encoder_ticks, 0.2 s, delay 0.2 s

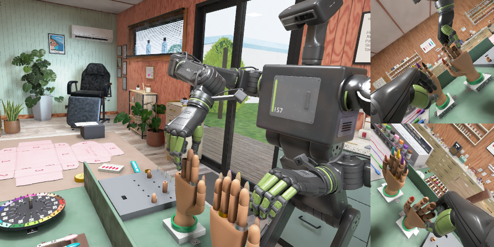R joints 100 22 -101 100 62 -65 72, 527 5 998, 2 2 -100, 96 27 2, 14, tips 15 26 124, 15 68 126, 6 43 72, -10 40 64, -22 39 56. L joints 37 68 -72 135 -29 -49 93, 451 177 940, 63 -19 -75, -72 21 -66, 8, tips 15 -36 124, 21 -58 125, 4 -58 125, -12 -58 122, -28 -60 109. Torso joints 425. Camera 858 461 1218, -57 -80 -21, -82 57 6
3186,2300,902,3185,2751,1312,2863,14,15,26,124,15,68,126,6,43,72,-10,40,64,-22,39,56,2467,2823,1225,3581,1717,1488,3103,8,15,-36,124,21,-58,125,4,-58,125,-12,-58,122,-28,-60,109,425

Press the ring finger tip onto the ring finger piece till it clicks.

3223,2311,915,3189,2795,1295,2843,14,16,27,124,15,67,125,6,43,74,-10,40,66,-21,39,59,2465,2822,1224,3579,1714,1488,3104,8,15,-35,124,21,-59,125,4,-58,126,-12,-58,122,-28,-60,109,426
